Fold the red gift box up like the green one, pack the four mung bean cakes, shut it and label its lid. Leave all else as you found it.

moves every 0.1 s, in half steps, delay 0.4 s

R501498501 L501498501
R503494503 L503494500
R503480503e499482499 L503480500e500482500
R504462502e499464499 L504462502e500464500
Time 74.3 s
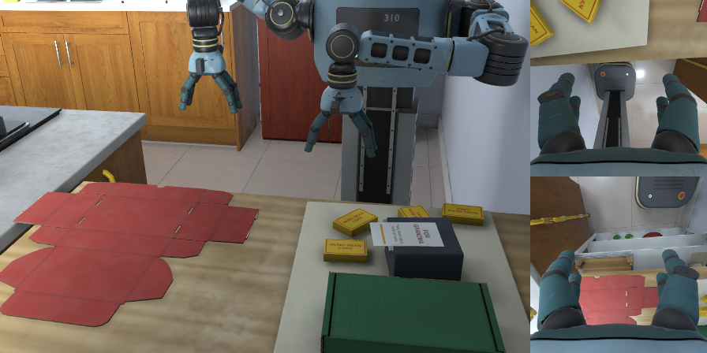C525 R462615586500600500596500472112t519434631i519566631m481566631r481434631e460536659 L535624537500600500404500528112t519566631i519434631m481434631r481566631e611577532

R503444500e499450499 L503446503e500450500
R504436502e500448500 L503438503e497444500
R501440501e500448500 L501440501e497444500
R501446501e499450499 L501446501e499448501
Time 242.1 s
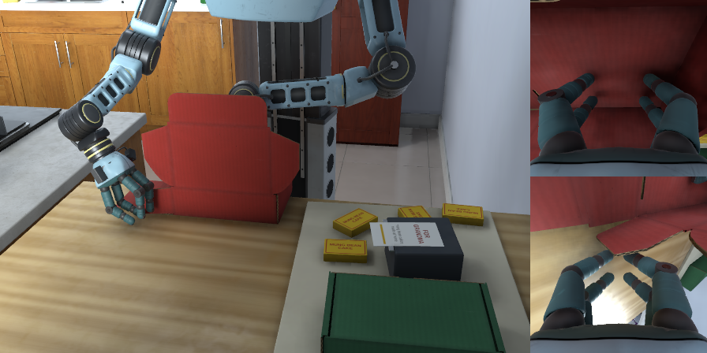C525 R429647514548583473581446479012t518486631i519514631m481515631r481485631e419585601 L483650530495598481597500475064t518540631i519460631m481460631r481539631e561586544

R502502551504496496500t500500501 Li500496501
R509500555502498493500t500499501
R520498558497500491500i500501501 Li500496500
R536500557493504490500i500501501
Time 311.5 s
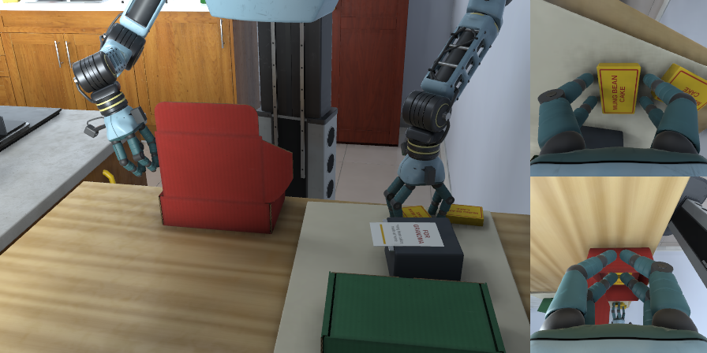C525 R431630533537593492521500598003t518490631i519509631m481510631r481491631e407584614 L570648503500600500599500514065t518540631i519459631m481460631r481540631e608542546

Lt500495500i500505500r500495500
Lt500495500i500505500m500505500r500495500
Lt500495500i500505500m500505500r500495500
Lt500495500i500505500m500505500r500495500
Lt501500500i500505500m500501500r500495500
Lt500498499m500504499r500496499
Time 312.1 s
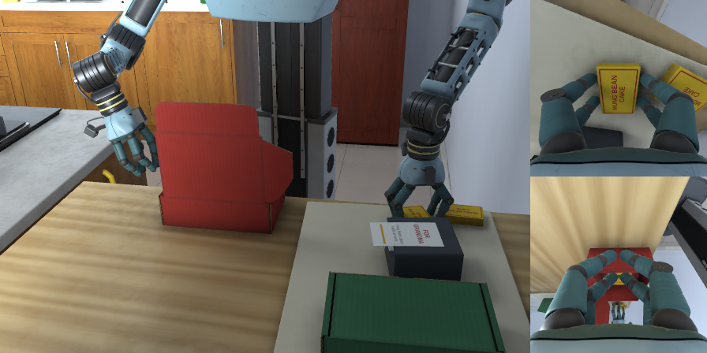C525 R431630533537593492521500598003t518490631i519509631m481510631r481491631e407584614 L570648503500600500599500514055t518535631i519464631m481464631r481535631e608542546

Lt500493499i500511498m500511498r500490498
Lt500488498i500516497m500518496r500484496
Li500517496m500518496r500483496
hold
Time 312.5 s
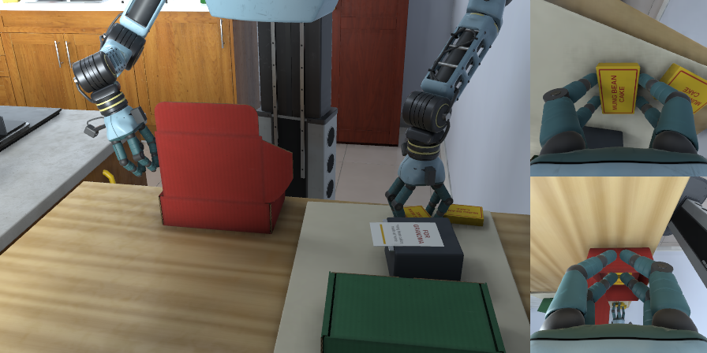C525 R431630533537593492521500598003t518490631i519509631m481510631r481491631e407584614 L570648503500600500599500514049t519532631i519467631m481467631r481532631e608542546

hold
hold
hold
L497498503
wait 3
L498478504
L498456504
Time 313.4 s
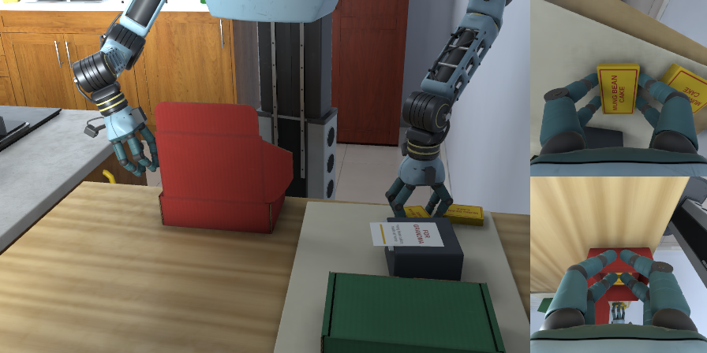C525 R431630533537593492521500598003t518490631i519509631m481510631r481491631e407584614 L570648503500600500599500515045t519530631i519469631m481469631r481531631e608542546

L498420504
L494398506
L471402519500504500500
L445426536500506500500
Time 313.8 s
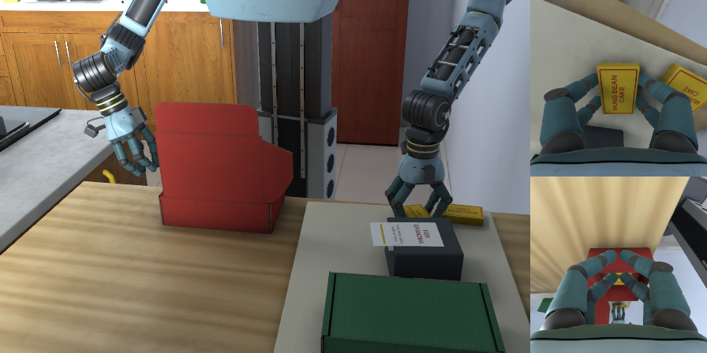C525 R431630533537593492521500598003t518490631i519509631m481510631r481491631e407584614 L570647503500600500599500515045t519530631i519469631m481469631r481531631e608541546

L414458555501510501500
L394480568501510501500
L381494575501512501500
L378498578500512500500
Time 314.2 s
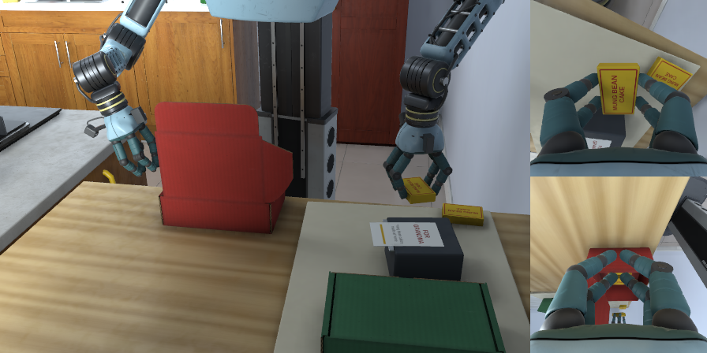C525 R431630533537593492521500598003t518490631i519509631m481510631r481491631e407584614 L567631505500600500599500513045t519530631i519469631m481469631r481531631e609528546

L378498578500512500500
L377498576500512500500e455630488
L374498568500514503500
L371498557500514503500
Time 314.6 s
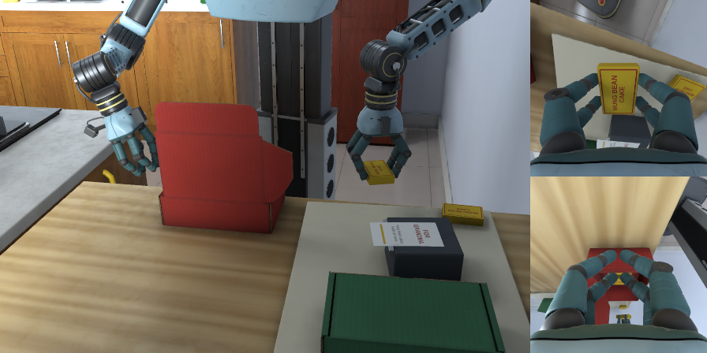C525 R431630533537593492521500598003t518490631i519509631m481510631r481491631e407584614 L551627515500600500600500508045t519530631i519469631m481469631r481531631e609532545

L366502539500514503500
L362504524500512500500
L357504512500512500500
L356504505500512500500
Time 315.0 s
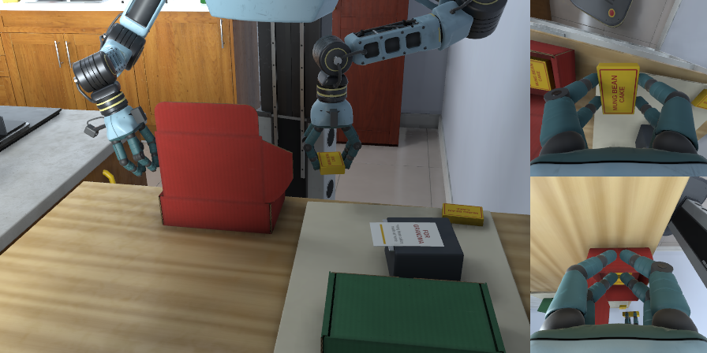C525 R431630533537593492521500598003t518490631i519509631m481510631r481491631e407584614 L526627529500600500600500499045t519530631i519469631m481469631r481531631e602555543

L356502502500514503500
L356502500500514503500
L359502497500514503500
L364504494499512501500
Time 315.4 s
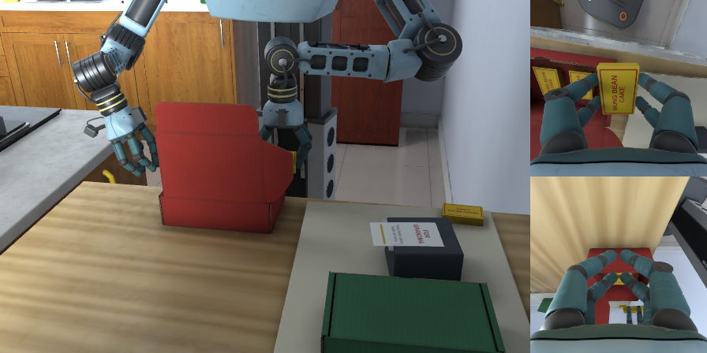C525 R431630533537593492521500598003t518490631i519509631m481510631r481491631e407584614 L505628533501600501600499492045t519530631i519469631m481469631r481531631e581575540

L393506495499510501500
L428512494498506504500
L463532488
L486550483
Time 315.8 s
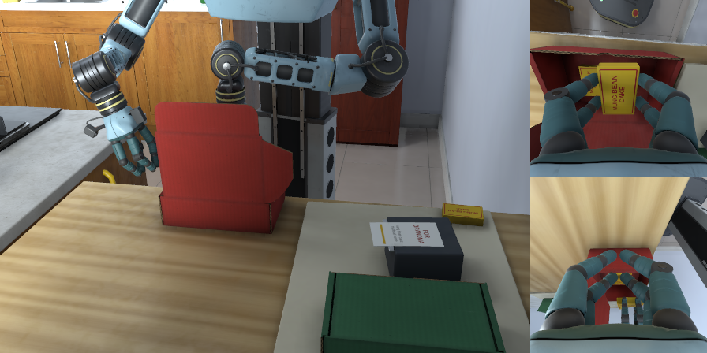C525 R431630533537593492521500598003t518490631i519509631m481510631r481491631e407584614 L476629532501600501599499483045t519530631i519469631m481469631r481531631e554582537

L499562484
L502564490
L502556496
L503542500
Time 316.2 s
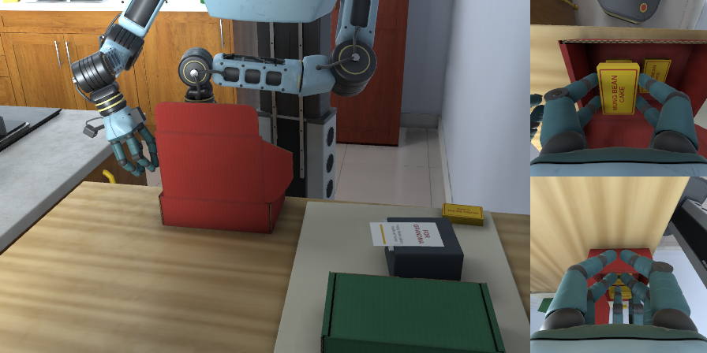C525 R430630533537593492521500598003t518490631i519509631m481510631r481491631e407584614 L463632531501600500598499479045t519530631i519469631m481469631r481531631e539581537

L504524502
hold
L503502500
hold
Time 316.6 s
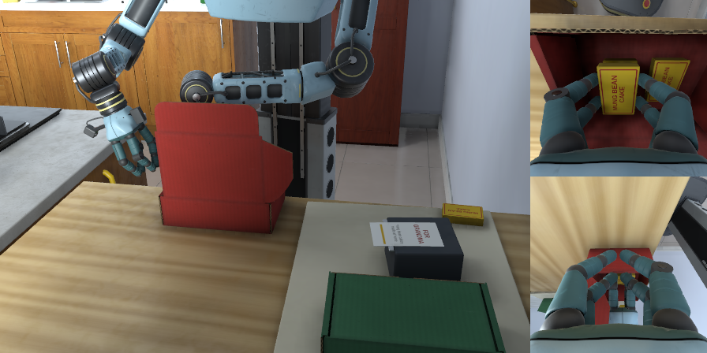C525 R430630533537593492521500598003t518490631i519509631m481510631r481491631e407584614 L462644528500600500598500479045t519530631i519469631m481469631r481531631e538583539

hold
hold
hold
L503498500499500499500
hold
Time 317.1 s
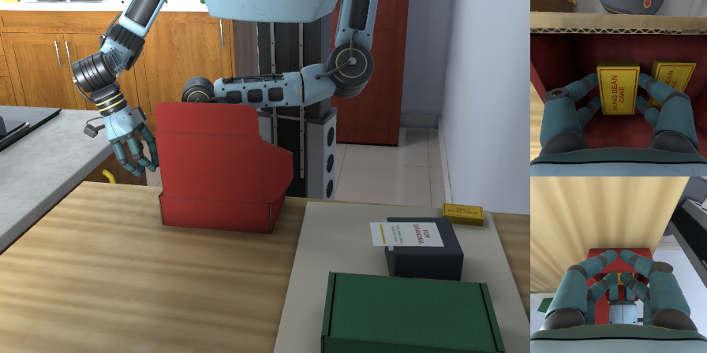C525 R430630533537593492521500598003t518490631i519509631m481510631r481491631e407584614 L463646528500600500598500480045t519530631i519469631m481469631r481531631e538583539

L503498500t499490498i501516497m501516497r501484497
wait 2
Lt500495499i501508499m501508499r501492499
Lt501500500i500500499m500501500r500501500
Lt501502500i500498500m500498500r500502500
Lt500504500i500496500m500496500r500504500
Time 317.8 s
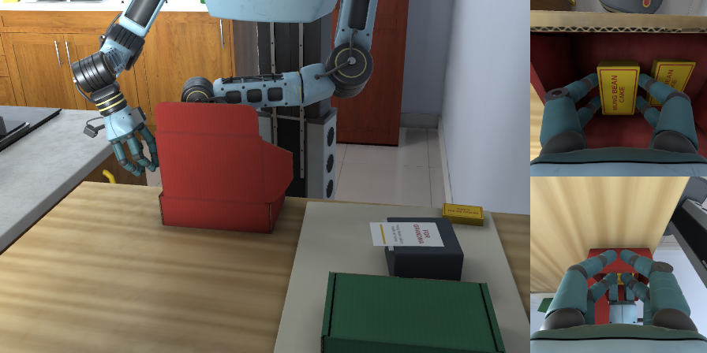C525 R430630533537593492521500598003t518490631i519509631m481510631r481491631e407584614 L463646528500600500598500479045t518530631i519469631m481469631r481530631e538583539

Lt500509500i500492500m500492500r500508500
Lt500509500i500492500m500492500r500509500
Lt500506500i500495500m500495500r500506500
Lt500501500r500502500
hold
L501498501
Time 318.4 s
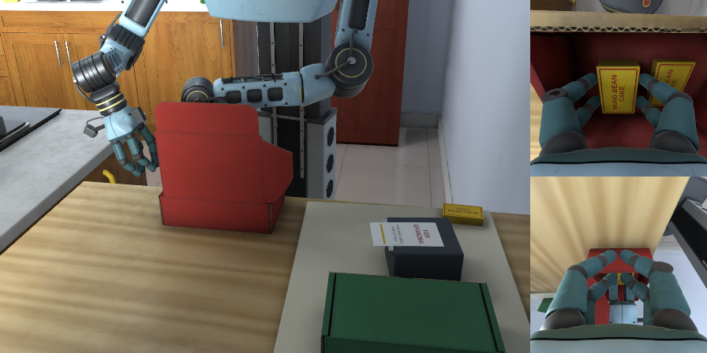C525 R430630533537593492521500598003t518490631i519509631m481510631r481491631e407584614 L463646528500600500598500480054t519535631i519464631m481465631r481535631e538583539

L503482503
L503458503
L505438511
L512428524500502500500
L532434530501510499500
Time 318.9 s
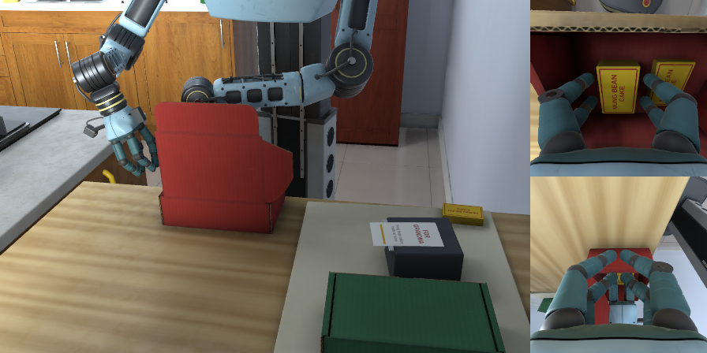C525 R430630533537593492521500598003t518490631i519509631m481510631r481491631e407584614 L463646528500600500598500480064t519540631i519460631m481460631r481540631e538583539

L563450525501520499500
L596468516501532499500
L623482507500542500500
L637488502501546499500
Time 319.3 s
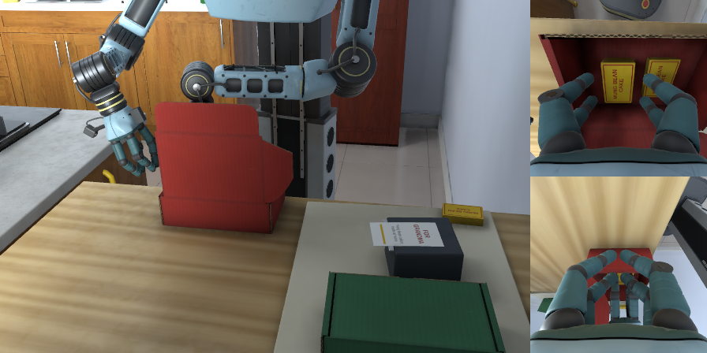C525 R430630533537593492521500598003t518490631i519509631m481510631r481491631e407584614 L463638529500600500598500479064t519540631i519460631m481460631r481540631e540582538

L643492502501548499500
L643494502501550499500
L641494500501550499500
L641494500500550497500
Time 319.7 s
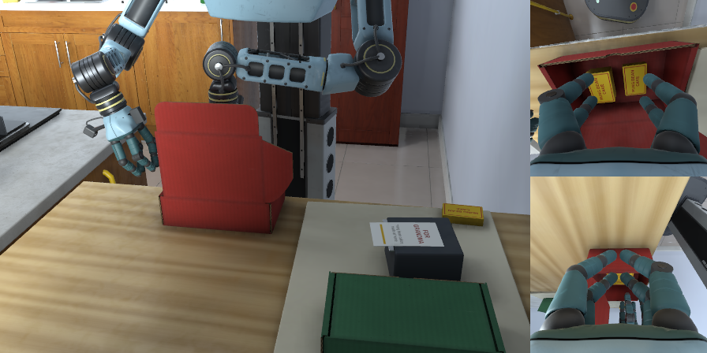C525 R430630533537593492521500598003t518490631i519509631m481510631r481491631e407584614 L478630533500600499593500463064t519540631i519460631m481460631r481540631e554581535

L642494495500550497500
L639496486500550497500
L638496476501550499500
L635498468501550499500
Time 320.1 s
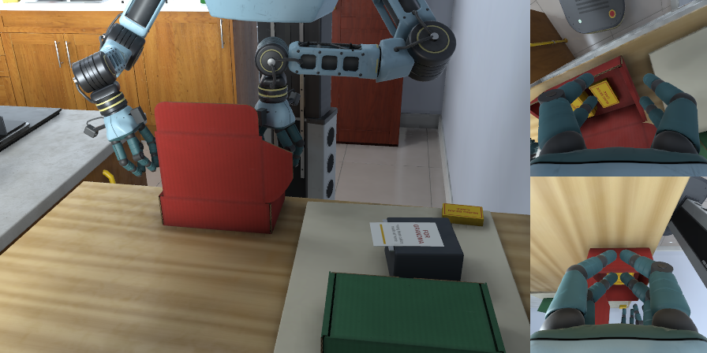C525 R431630533537593492521500598003t518490631i519509631m481510631r481491631e407584614 L503628533499600500578501437064t519540631i519460631m481460631r481540631e580572535

L634498461501548499500
L631498458499548499500
L633498456499548499500
L633498456499550499500
